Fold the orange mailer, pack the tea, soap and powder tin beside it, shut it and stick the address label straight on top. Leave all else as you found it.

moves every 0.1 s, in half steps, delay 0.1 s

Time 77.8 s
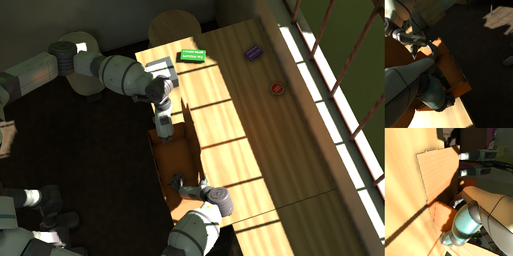C567 R483961391495551586406527478064t521516653i530600655m506600654e443883274 L455957436495599516474483595005t522459652i524422652m509445587e358914501

L504508498m500500496
L504508498502500501500m500500496
L504508498m500500496
L504508498503500502500
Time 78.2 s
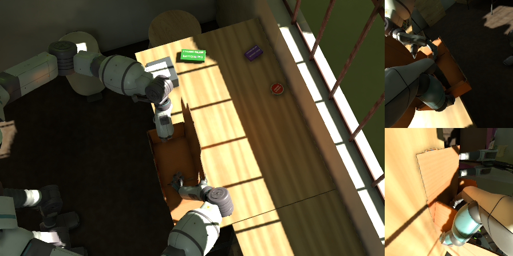C567 R483961391495551586406527478064t521516653i530600655m506600654e443883274 L455956436495598517473482595004t523458652i525422653m509446583e358914501

L503508499
Lm500499498
hold
L503508499503502502500
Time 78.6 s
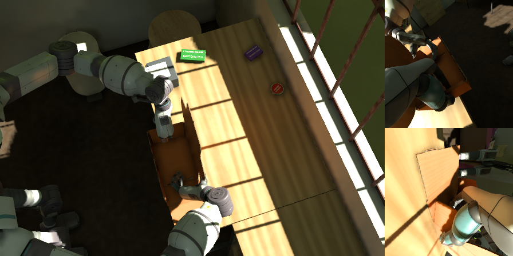C567 R483961391495551586406527478064t521516653i530600655m506600654e443883274 L455956436495598518473481595004t523458652i525422653m509445580e358913501

hold
L503508502
L503510502503500502500
hold
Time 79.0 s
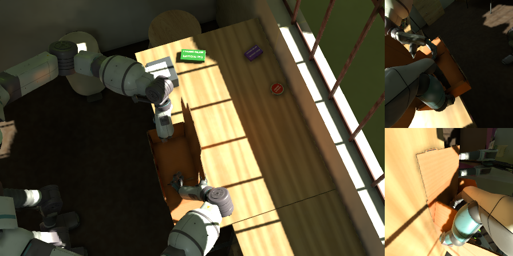C567 R483961391495551586406527478064t521516653i530600655m506600654e443883274 L455956437495598519474481595004t523457652i525422653m509444579e358913501

hold
L502506504491500499500
L500506507481500496500
L499504509478500494500
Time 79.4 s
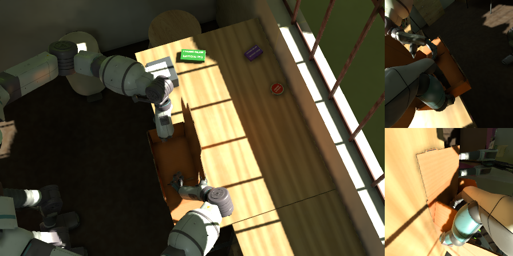C567 R483961391495551586406527478064t521516654i530600655m506600654e443883274 L455956437495598517474483595003t523457652i525423653m509444579e357914501

L500502507478500494500t503474490
L502500504477500496500t504474490i503522492
L502498501477502496500t503475490
Rt499504499 L502498501478502494500i502519493
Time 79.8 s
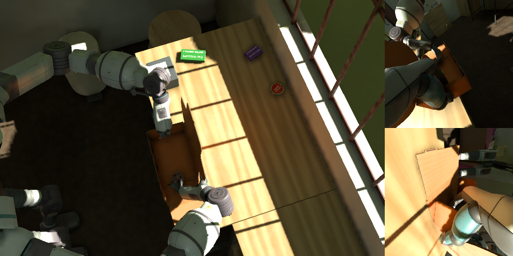C567 R483961391495551586406527478064t521516654i530600655m506600654e443883274 L455956438500600500473500596000t524451651i526427652m509444579e351917503

L503498499478500494500
L503498499478500494500
L504498500480500495500
L505498499483500497500
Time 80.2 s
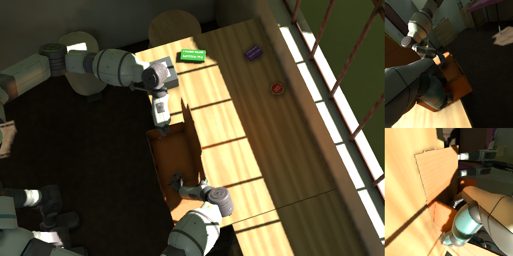C567 R483961391495551586406527478064t521516653i530600655m506600654e443883274 L455955439504599485474516595000t523450651i524427653m509445578e345920503

L504498498489500498500
R496536500 L505500496494500499500
Li504521491
hold
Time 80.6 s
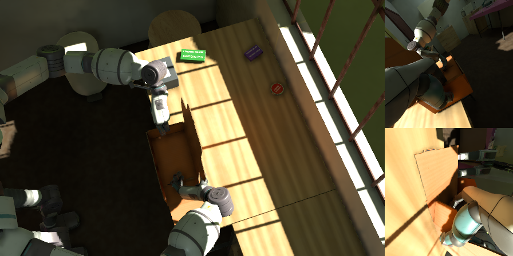C567 R483961391494551586406527478064t521516653i530600655m506600654e444883274 L455955439506597477474523594000t523450651i524426653m509444578e343922502

Rt499504500
Ri511518499
hold
L505502496502500501500t504478491
L506504494510500503500
L506508490519500507500
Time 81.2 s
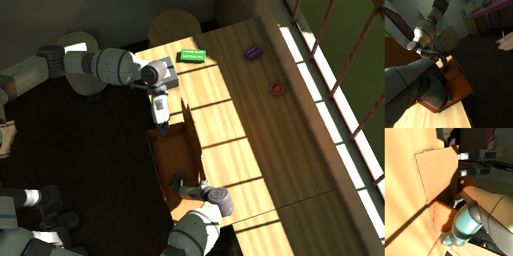C567 R483961391495551586406527478064t521516653i530600654m506600654e443883274 L455955439506598479474522594000t523449651i525426653m509444578e343922502

L506510490525500508500
Ri510517500 L506512490528500507500
Rt499504500 L506516490522500506500
L506524494511502504500
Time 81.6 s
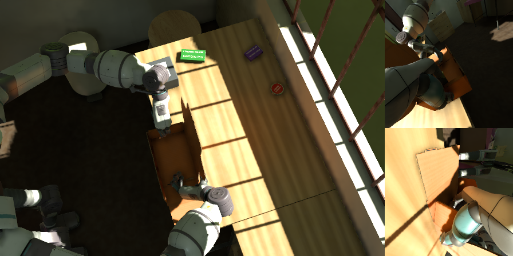C567 R483961391495551586406527478064t521516653i530600654m506600654e444883274 L455956439501600496473504596000t524451651i525427652m509444578e348918503

L505532496505502503500
L504540498t501475489
L504548498
L503554499
